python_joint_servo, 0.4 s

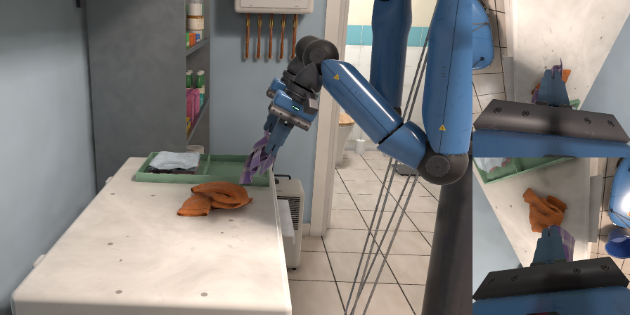R joints -27 -10 141 -12 -108 -69, 385 -107 215, 42 -1 -91, -91 0 -42, 3. L joints -28 -10 141 -12 -109 -69, 386 111 216, 42 1 -91, 91 0 42, 3. Torso joints 787. Base. Camera 435 1147 502, 3 -96 -29, -100 -4 2
right.servo_j([-0.464, -0.180, 2.465, -0.205, -1.884, -1.207])
right.gripper.move(0.003)
left.servo_j([-0.481, -0.168, 2.459, -0.217, -1.897, -1.197])
left.gripper.move(0.003)
torso.move(0.787)
base.move(0.000, 0.000, 0.000)

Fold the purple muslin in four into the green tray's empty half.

right.servo_j([-0.470, -0.179, 2.464, -0.207, -1.884, -1.204])
right.gripper.move(0.000)
left.servo_j([-0.476, -0.170, 2.460, -0.215, -1.895, -1.200])
base.move(0.000, -0.002, 0.000)
